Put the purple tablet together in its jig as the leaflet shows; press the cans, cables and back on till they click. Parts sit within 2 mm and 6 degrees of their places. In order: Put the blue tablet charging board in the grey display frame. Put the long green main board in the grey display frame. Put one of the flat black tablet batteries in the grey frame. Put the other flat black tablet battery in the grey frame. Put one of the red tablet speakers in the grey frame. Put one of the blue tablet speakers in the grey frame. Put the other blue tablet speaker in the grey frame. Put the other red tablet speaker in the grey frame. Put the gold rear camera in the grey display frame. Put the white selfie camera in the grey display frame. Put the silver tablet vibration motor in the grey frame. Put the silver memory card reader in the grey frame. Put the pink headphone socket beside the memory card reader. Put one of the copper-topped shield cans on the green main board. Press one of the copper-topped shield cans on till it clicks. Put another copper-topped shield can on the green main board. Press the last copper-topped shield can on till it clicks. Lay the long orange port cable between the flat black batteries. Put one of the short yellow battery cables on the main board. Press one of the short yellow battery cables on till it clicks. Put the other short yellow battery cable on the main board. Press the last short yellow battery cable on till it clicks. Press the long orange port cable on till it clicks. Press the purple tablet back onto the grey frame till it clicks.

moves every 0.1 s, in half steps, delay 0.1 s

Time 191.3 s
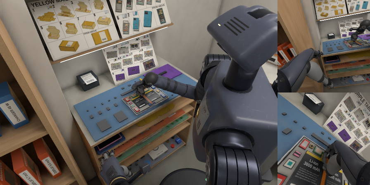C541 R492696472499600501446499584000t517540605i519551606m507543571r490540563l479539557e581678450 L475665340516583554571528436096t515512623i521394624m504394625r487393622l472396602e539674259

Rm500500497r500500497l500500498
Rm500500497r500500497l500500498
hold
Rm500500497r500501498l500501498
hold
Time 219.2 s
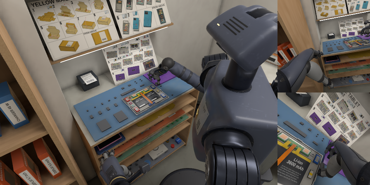C541 R517687493501600500443500582022t517521607i517573608m506543574r490540566l479539560e601673451 L475665340516583553571527436096t515512623i521394624m504394625r487393622l472396602e539674259

Rt500499503i500503505m500500504
Rt501490513i501514515m499504522
Rt500479517i501528515m498527543
Rt498473513i503530509m500552545
Rt500477504i505514503m501552528
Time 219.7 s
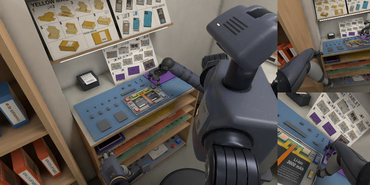C541 R517687493501600500443500582067t517501624i518600624m504567617r490540566l479539560e601673451 L475665340516583553571527436096t515512623i521394624m504394625r487393622l472396602e539674259

Rt499488499i506502501m502536509
Rt499494498i504500500m501518500
hold
hold
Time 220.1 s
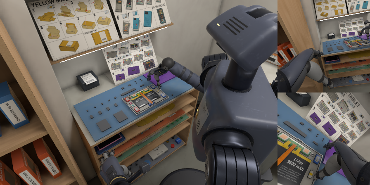C541 R517687493501600500443500582096t516489623i523604625m506604626r490540566l479539560e601673451 L475665340516583553571527436096t515512623i521394624m504394625r487393622l472396602e539674259

hold
Ri500501500m500501500
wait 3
R505498512t500512502i500490502m500494500
R512494523t500518502i500484502m500488500e509490511
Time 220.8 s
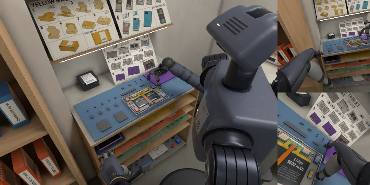C541 R518687494501600500443500582096t515490623i524604625m506605625r490540566l479539560e601673451 L475666340516583553571527436096t515512623i521394624m504394625r487393622l472396602e539674259

R516492531t500517501i500486501m500488500e513488513
R518494535t500512500i500490500m500488500
R519494537t500513500i500491500m500488500
R519494539t500516500i500490500m500488500
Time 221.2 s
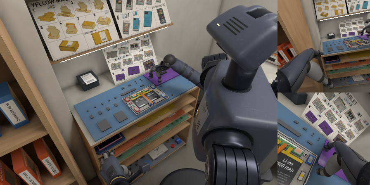C541 R521686501501600500443500582067t515507624i524588626m506591625r490540566l479539560e603671453 L475665340516583553571527436096t515512623i521394624m504394625r487393622l472396602e539674259

R519494539t500514500i500490500m500488500
R521496537t500510500i500490500m500488500
R521498537t500503500i500488500m500488500
R519498539t500502500i500493500m500493500
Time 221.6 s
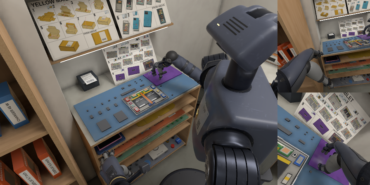C541 R525685510500600500443500582035t515523625i524574626m506574626r490540566l479539560e605668456 L475665340516583553571527436096t515512623i521394624m504394625r487393622l472396602e539674259

R519500539t500502500i500494500m500495500
R519502537t500501499i500497499m500499499
R519504537t500506499i500495499m500496499r500500499l500500499
R519504537t500501500i500498500m500499500r499500500l501500500
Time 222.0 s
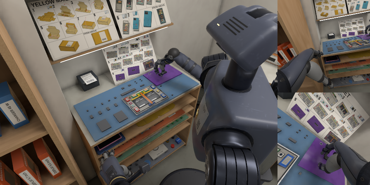C541 R529685519501600500443500582027t515526624i524567625m506569625r490540566l479539559e605666458 L475665340516583553571527436096t515512623i521394624m504394625r487393622l472396602e539674259

R521506539t500504500i500497500m500497500r500500499l500500499
R521508537t500499500i500501500m500500501r500500501l500500501
R519508537500500502500t500499500
R519508537i500502500
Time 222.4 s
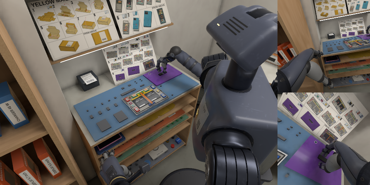C541 R533687526500600500443500582024t515528624i524566625m506567625r490540566l478539559e606665459 L475665340516583553571527436096t515512623i521394624m504394625r487393622l472396602e539674259

R514508531
R511504521
R507502512
R504502506
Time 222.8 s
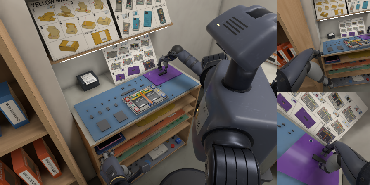C541 R536688532500600500443500582026t515526624i524567625m506568626r490540566l478539560e606664460 L475665340516583553571527436096t515512623i521394624m504394625r487393622l472396602e539674259

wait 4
R500500500
hold
hold
R500508500
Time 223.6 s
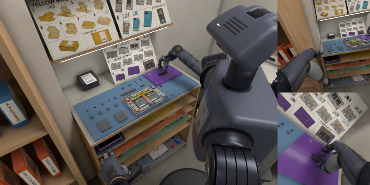C541 R536688533500600500443500582026t515526624i524567625m506568626r490540566l478539560e606664460 L475665340516583553571527436096t515512623i521394624m504394625r487393622l472396602e539674259

R500516500
R500522500
R500524500
R500518500
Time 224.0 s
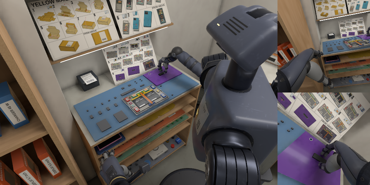C541 R536692533500600500443500582026t515526624i524567625m506568626r490540566l478539560e606665459 L475665340516583553571527436096t515512623i521394624m504394625r487393622l472396602e539674259

hold
hold
Rt500503500i500496500m500495499
Rt500504500
Ri500495500m500494500
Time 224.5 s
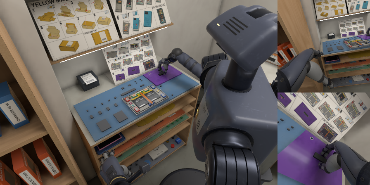C541 R536694533500600500443500582023t515528624i524565625m506565625r490540566l478539560e606665459 L475665340516583553571527436096t515512623i521394624m504394625r487393622l472396602e539674259

R500500500t500504500i500495500m500496500
Ri500495500m500496500
Rt500503500i500499500m500501500
Rt500502499i500498499m500498499r500500499l501500499
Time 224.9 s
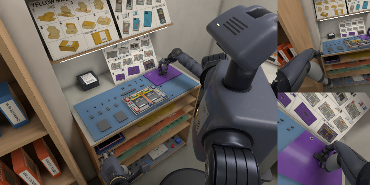C541 R536694533500600500443500582016t515531624i524561626m506562626r490540566l478539560e606665459 L475665340516583553571527436096t515512623i521394624m504394625r487393622l472396602e539674259

Rt500507498i499497498m500496498r500500497l501500498
Rt501510497i499494498m500494498l501500497
Rr500500497
Rt501510497r500500497l501500497
Rr500500497
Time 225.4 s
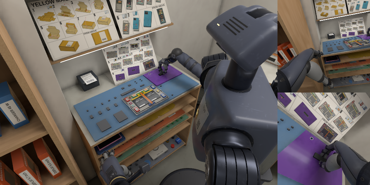C541 R536694533500600500443500582014t515531624i524560625m506560625r490540563l479539557e606665459 L475665340516583553571527436096t515512623i521394624m504394625r487393622l472396602e539674259

Rr500500497l500500498
Rr500500497l500500498
R500492500
R500484500r500501497l500501498
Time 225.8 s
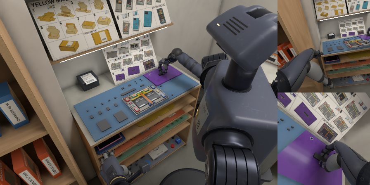C541 R536693533500600500443500582014t515532624i524560625m506561625r490540559l479539554e606665459 L475665340516583553571527436096t515512623i521394624m504394625r487393622l472396602e539674259

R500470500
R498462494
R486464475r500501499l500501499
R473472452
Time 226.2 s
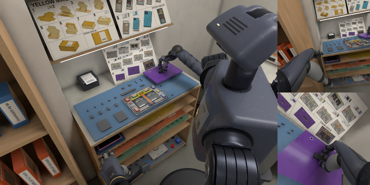C541 R536687532500600500443500582014t515532624i524560625m506561625r490541557l479540552e606664460 L475665340516583553571527436096t515512623i521394624m504394625r487393622l472396602e539674259

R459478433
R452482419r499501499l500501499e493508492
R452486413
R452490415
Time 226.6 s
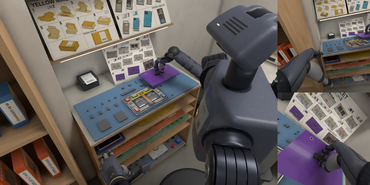C541 R527683516500600500443500582014t515532624i524560625m506561625r490542556l478542551e605666459 L475665340516583553571527436096t515512623i521394624m504394625r487393622l472396602e539674259

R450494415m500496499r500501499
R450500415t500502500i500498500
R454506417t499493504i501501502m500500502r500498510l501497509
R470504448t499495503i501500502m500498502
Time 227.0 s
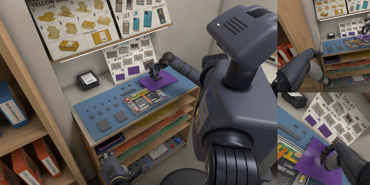C541 R515682495500600500443500582000t516540622i523555624m506555624r490542557l478541552e599670456 L475666340516583553571527436096t515512623i521394624m504394625r487393622l472396602e539674259

Rt499498502i501498501
Rt500504500i500495500m500495500l500500502
R502500502500500500500t500501500i500498500m500501500
R511498515500500502500t500490500i500512500m500513500
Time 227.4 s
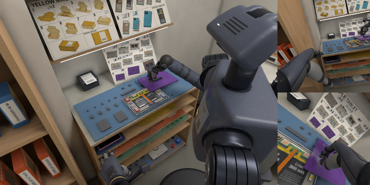C541 R514682493500600500443500582000t515538624i524553626m506552625r490540566l479539560e598671456 L475665340516583553571527436096t515512623i521394624m504394625r487393622l472396602e539674259

R525498538496500504500t500487500i500517501m500516500
R536502558494500506500i500513500
R543508567494498506500
R540512561496498506500m500502500
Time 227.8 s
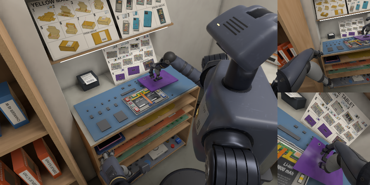C541 R520682502496600497443500582026t515527624i524568626m506567625r490540566l478539560e601670455 L475665340516583553571527436096t515512623i521394624m504394625r487393622l472396602e539674259

R534514550496500506500
R522512535
R513508521
hold
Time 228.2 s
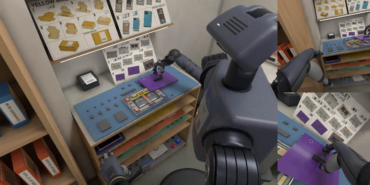C541 R526685512493600495442500582027t515526624i524568626m506568625r490540566l478539560e605668454 L475665340516583553571527436096t515512623i521394624m504394625r487393622l472396602e539674259

R502500502
hold
hold
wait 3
R500510498
